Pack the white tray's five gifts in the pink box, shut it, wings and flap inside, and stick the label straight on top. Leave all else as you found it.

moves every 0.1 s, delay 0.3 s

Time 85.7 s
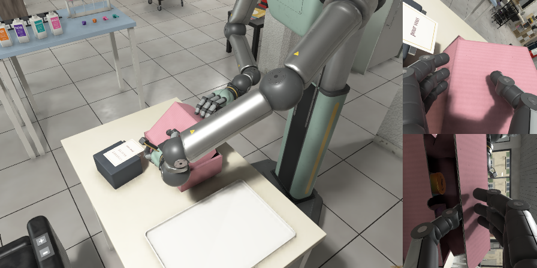C541 R502666461438510422491401494013t500485644i523515647m500515646r477519647e539643590 L468673440474537589565438544058t500539645i523463646m500463646r477460647e546600403

R499503500509500486500i500501500r500500501 L507502506498501502500r500517498
R499502500505500492500 L506501505500500501500r500517497
R499501500t500502500r500497501
Rr500495501 Lr500516498
hold
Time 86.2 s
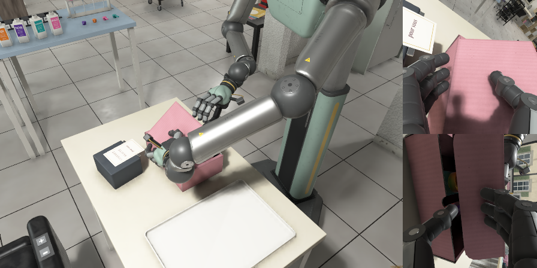C541 R502669461444538426467409477032t500474645i523523647m500523646r477528645e537642591 L469674440472540587570446547058t500539645i523463646m500463646r477462647e552601399

R498501499501499497500r500494501
R498503497504499494500 L504501505500500499500
R497505495505499492500r500495501
R498506496505500491500e489497494 L505501504500500500500
R499506499504500493500 L505501504499500502500r500513498
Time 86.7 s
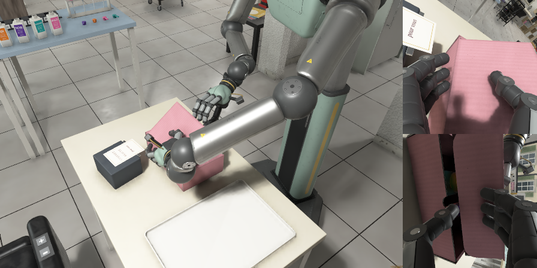C541 R502669461446541427464410476031t500475645i523523647m500523646r477524646e536642591 L469674440471540587570446547058t500539645i523463646m500463646r477464646e553602398

R501504501504500494500r500503502 L504501505498501503500r500511498
R501503502503500495500r500505502 L504500505498501502500r500509498
Rr500505502 Lr500508498
Rr500506502 Lr500507499
R499499500 Lr500506499
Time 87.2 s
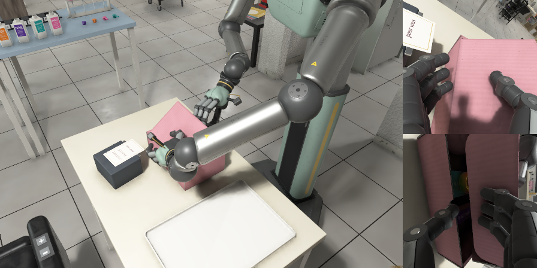C541 R502673460452554431453418468031t500475645i523523647m500523646r477518646e533641589 L470675441470541586572451549058t500539645i523463646m500463646r477468646e556603397

Rr500506501 Lr500505499
Rr500507501 Lr500504499
L504500504499500501500r500503499
R499498502500499499500r500507501 L505501505497500504500r500502500
R501499504501498498500r500507501 L506502505496500506500r500502500
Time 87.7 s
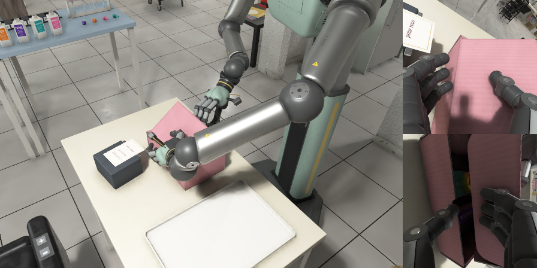C541 R502673461453555431452418468031t500475645i523523647m500523646r477520647e533641589 L470674441470541586572451549058t500538645i523463646m500463646r477468646e557603397

R503503504503499495500r500508501 L506503505495500507500r500501500
R504507504503499494500 L506505505494500507500
R504508504502500497500r500508501 L506505505494501507500r500499500
R505508505 L506505505494501507500t500503500
R506508505 L506506504494500506500t500504501r500499500
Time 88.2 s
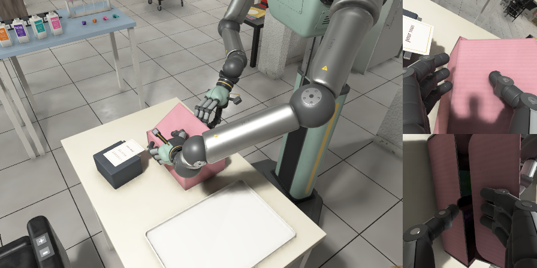C541 R503674462456559432449421465031t500475645i523523647m500523646r477521646e533641590 L470674442466542584575459551056t500537645i523463646m500463646r477467646e562605394

R506505508499499500500t500503500i500497500m500498501r500500501 L506506504494500507500r500498500
R506494512499498501500t500504500i500496500m500496501r500496501 L506505504494500508500
R499484520498495503500t500502500i500499500m500499500r500499500e489488527 L506505505493501509500t500505501r500498500
R483477531495489507500t500509497i500495498m500496498r500494498e475472546 L505505504493500509500
R466474538493484510500t500515495i500492498m500493498r500492498e466457556 L504505504493500509500
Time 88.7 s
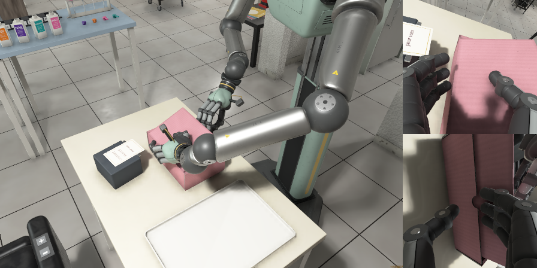C541 R506679465458561433448423463029t500476645i523522647m500523647r477524647e534641593 L472676443460545580580475554057t500538645i523463646m500463646r477465646e569606391

R456475537492481510500t500499500i500500501m500501500r500499500 L504505503493500508500
R449481527492481510500t500496502i500502501m500501501r500501501 L504504503494501508500
R443492510493484509500 L504504502494500508500
R440502494494487507500 L504504502495500507500
R442509481496489506500 L504504501496500505500t500502500
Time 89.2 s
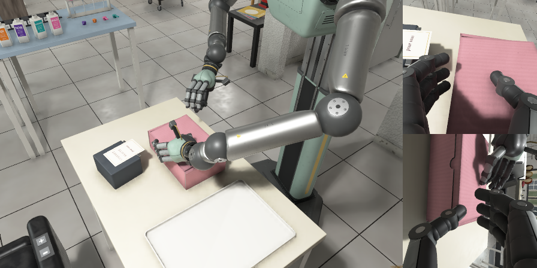C541 R495668480466549420467414461013t500486642i523516646m500517645r477517646e523624615 L473677444453547575583493556058t500539645i523463646m500463646r477464646e577608390

R443513476497491505500 L503501501t500498499i500503500m500503500r500502500
R444514474497491505500e471502453 L501493499498500502500t500494499i500506500m500506500r500506500
R450515474497492505500e472500449 L502483494497502503500t500491500i500509500m500509500r500509500
R461519471498495504500 L507474487495507506500t500488500i500511500m500511500r500511500e503480487
R475521472499497502500 L513474481493510509500t500488500i500512500m500512500r500511500
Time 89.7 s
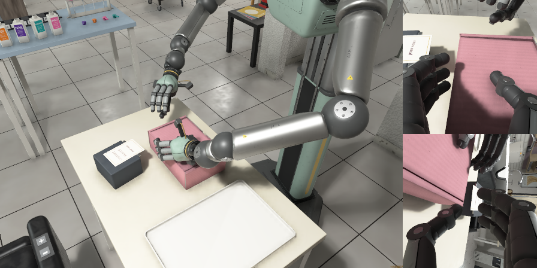C541 R461670475483537409489407465022t500480645i523519647m500519646r477519647e509619608 L474678444449547572583505556056t500538645i523464646m500464647r477464646e580609389

R488519476 L519480478491512511500t500488500i500511500m500512500r500511500
R497515484 L522486477489514512500t500488500i500511500m500512500r500511500
R500507493 L523488477489515512500t500498500i500501500m500501500r500501500
L522489477489514512500t500491497i500505499m500505499r500504499
L521489478490514512500t500498500i500502500m500502500r500501500
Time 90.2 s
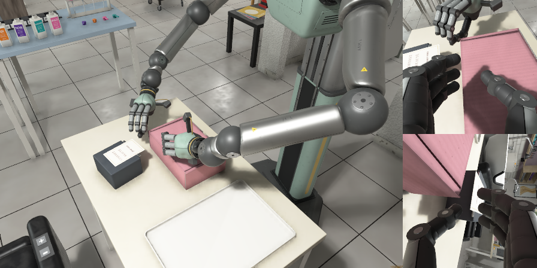C541 R445680460489533406496406467022t500480645i523519647m500519646r477519647e499620582 L480667435453549573588524541026t500523645i523480646m500480647r477480646e585599382

L521490479490514511500t500496500i500504500m500504500r500504500
L517491482491511510500t500501500i500499500m500501500r500499500
L512494489494507507500t500491497i500505499m500505499r500505499
L506497496t500499500i500501500m500501500r500501500
Lt500497500i500502500m500502500
